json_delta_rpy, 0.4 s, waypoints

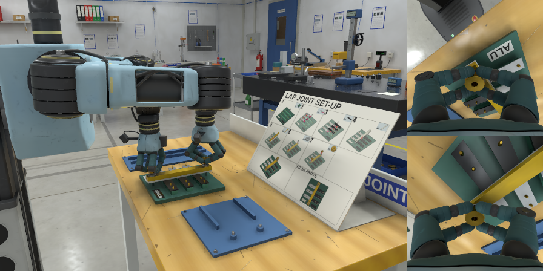R 455 41 52, 0 0 -100, -78 63 0, 2, tips 19 -10 107, 19 8 106, -19 8 107, -19 -9 107. L 280 40 50, -1 0 -100, 54 84 0, 1, tips 19 9 107, 19 -9 107, -19 -9 107, -19 8 107. Base. Camera 81 -839 425, 37 89 -28, 92 -39 -2

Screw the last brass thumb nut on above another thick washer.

{"right": {"position": {"x": -0.1, "y": 0.1, "z": -0.8}, "rotation": {"roll": -0.1, "pitch": 0.0, "yaw": -60.9}, "grip": 0.00, "thumb": {"thumb_x": 0.0, "thumb_y": 1.3, "thumb_z": -0.8}, "index": {"index_x": 0.0, "index_y": -2.5, "index_z": -1.9}, "middle": {"middle_x": 0.0, "middle_y": -1.6, "middle_z": -0.9}, "ring": {"ring_x": 0.0, "ring_y": 2.6, "ring_z": -1.5}}, "left": {"position": {"x": -0.2, "y": 1.2, "z": -0.4}, "rotation": {"roll": -0.3, "pitch": -0.2, "yaw": -53.5}, "grip": 0.00, "thumb": {"thumb_x": 0.0, "thumb_y": -1.5, "thumb_z": -1.2}, "index": {"index_x": 0.0, "index_y": 3.8, "index_z": -2.5}, "middle": {"middle_x": 0.0, "middle_y": 4.1, "middle_z": -3.0}, "ring": {"ring_x": 0.0, "ring_y": -3.2, "ring_z": -2.6}}}
